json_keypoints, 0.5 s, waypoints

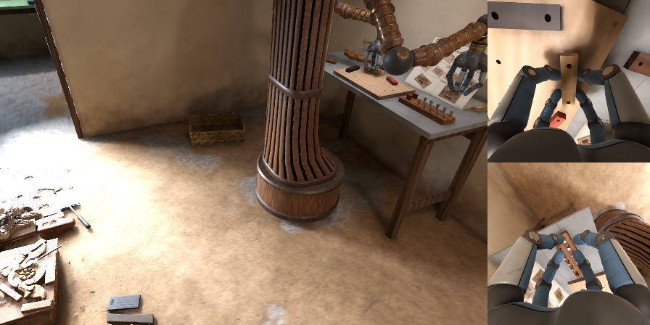R 384 -617 207, 0 0 -100, -32 95 0, 32, tips 0 -26 179, 26 0 179, 0 26 179, -26 0 179. L 522 80 58, 0 1 -100, 47 88 1, 45, tips 0 33 178, 32 0 178, 1 -32 178, -32 0 179. Base. Camera -1059 -1568 808, 31 75 -58, 93 -37 1
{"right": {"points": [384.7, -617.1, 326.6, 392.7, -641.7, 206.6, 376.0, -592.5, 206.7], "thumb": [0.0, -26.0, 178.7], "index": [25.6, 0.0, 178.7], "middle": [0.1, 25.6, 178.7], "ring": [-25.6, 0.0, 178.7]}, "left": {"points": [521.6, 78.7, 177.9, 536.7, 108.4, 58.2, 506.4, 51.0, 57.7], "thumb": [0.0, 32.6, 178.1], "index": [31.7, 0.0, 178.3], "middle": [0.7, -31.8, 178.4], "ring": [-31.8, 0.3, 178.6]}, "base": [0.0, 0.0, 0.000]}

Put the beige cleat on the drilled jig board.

{"right": {"points": [385.1, -617.3, 326.4, 393.1, -642.1, 206.4, 376.2, -592.3, 206.5], "thumb": [0.0, -25.1, 177.8], "index": [26.1, 0.0, 179.2], "middle": [0.0, 25.8, 179.2], "ring": [-26.1, 0.0, 179.2]}, "left": {"points": [521.3, 79.5, 165.4, 533.2, 102.8, 45.5, 509.6, 58.0, 45.2], "thumb": [0.0, 29.8, 177.2], "index": [27.7, 3.7, 176.6], "middle": [-2.3, -27.7, 176.6], "ring": [-26.8, -2.4, 176.7]}, "base": [0.2, -0.1, 0.000]}
